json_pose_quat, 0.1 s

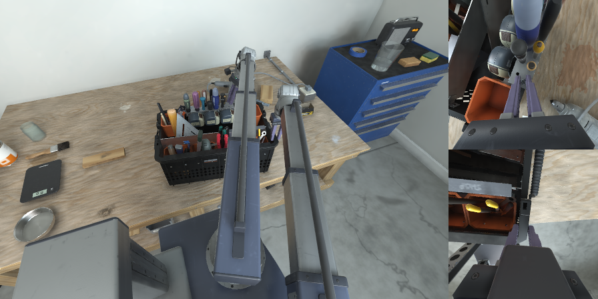R 415 588 240, 0 -1 -100, 99 -17 0, 21. L 301 881 258, -38 -11 -92, -27 96 0, 10. Camera -15 75 934, 21 59 -78, 94 -33 0
{"right": {"position": [0.415, 0.588, 0.240], "rotation": [0.003, 0.765, 0.643, -0.001], "gripper": 0.021}, "left": {"position": [0.301, 0.881, 0.258], "rotation": [0.199, 0.132, -0.971, 0.027], "gripper": 0.010}}

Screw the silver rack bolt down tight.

{"right": {"rotation": [0.003, 0.765, 0.644, 0.000], "gripper": 0.018}, "left": {"position": [0.301, 0.882, 0.259], "rotation": [0.199, 0.001, -0.980, -0.003], "gripper": 0.007}}
